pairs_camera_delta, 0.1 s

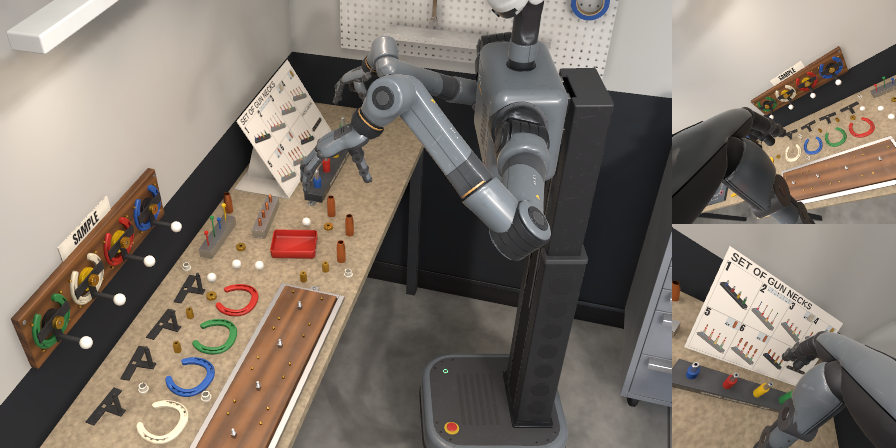R 53 -369 2340, 4 78 63, -81 -35 48, 96, tips 17 -13 122, 29 106 123, 6 107 125, -13 40 67. L 3 -94 1536, 3 78 63, 100 -1 -4, 96, tips 17 13 122, 29 -106 123, 6 -107 125, -18 -107 121. Base. Camera 2318, -3 -78 -63

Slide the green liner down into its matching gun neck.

R: position x=+0 y=+0 z=+0 thumb thumb_x=+0 thumb_y=+0 thumb_z=+0 ring ring_x=+0 ring_y=+0 ring_z=+0 | L: position x=+1 y=+0 z=+0 | base forward=+0 left=+0 turn_left=+7.0
